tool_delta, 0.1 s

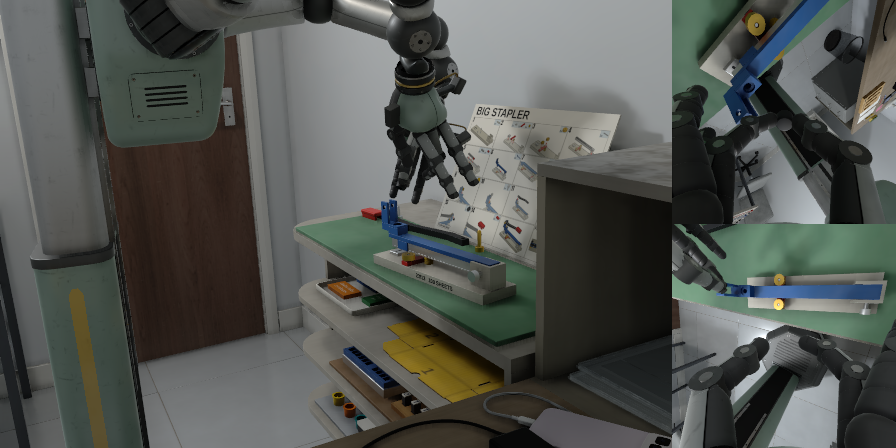R 121 193 1094, 4 90 43, 59 33 -74, 29, tips 0 -24 145, 23 101 131, 0 22 147, -23 103 129. L 113 247 1249, -37 80 -48, -9 -54 -84, 12, tips 0 16 144, 23 -78 145, 0 -13 146, -23 -79 145. Base. Camera 1203, -2 25 97, 100 6 0

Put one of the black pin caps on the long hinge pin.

R508483503503503468499t500500500i500503497m500500500r500500501 L513545515490498517488t500490496i500500500m500514494r500500500 B500500500
